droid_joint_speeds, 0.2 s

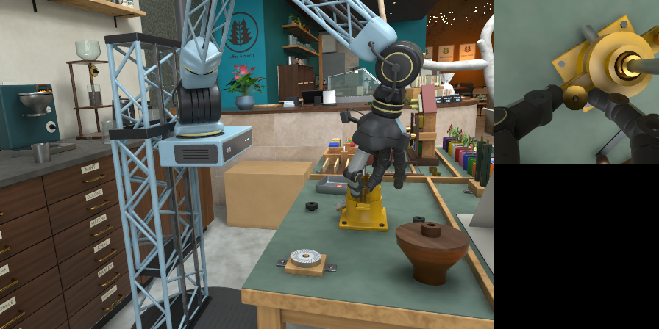R joints 57 40 37 105 -19 61 -65, 568 -260 107, -22 22 -95, 60 80 4, 24, tips 0 -26 175, 30 96 176, 0 22 178, -30 96 176. Torso joints 480. Camera 544 -1109 349, -28 94 -21, 96 27 -6

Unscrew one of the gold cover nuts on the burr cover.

[0.05, -0.11, -0.14, 0.11, 0.40, -0.26, 0.67, 0.84, 0.000, 0.000, 0.000, 0.000, 0.000, 0.000, 0.000, 0.005, -0.003, 0.000, 0.000, 0.000, 0.000]
